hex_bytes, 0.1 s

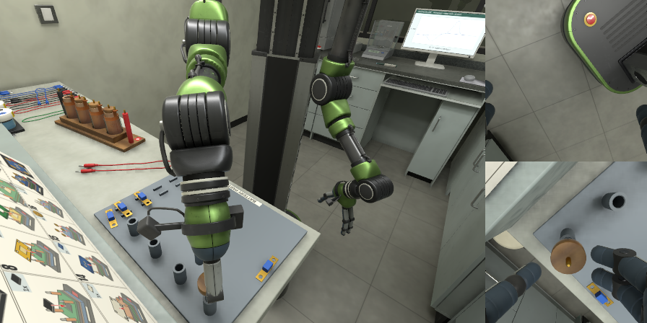R -32 361 220, 0 100 0, -25 0 97, 45, tips 0 -32 145, 12 31 146, -12 31 147. L 376 663 655, -5 99 14, -42 -15 90, 126, tips 0 75 145, 12 -74 147, -12 -74 147. Base. Camera 1337, 3 56 83, 100 -6 0

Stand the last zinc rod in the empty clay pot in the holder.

8007FF83D800800800B59800800800800800800800800800800800800800800800000800800800800800800800800800800800800
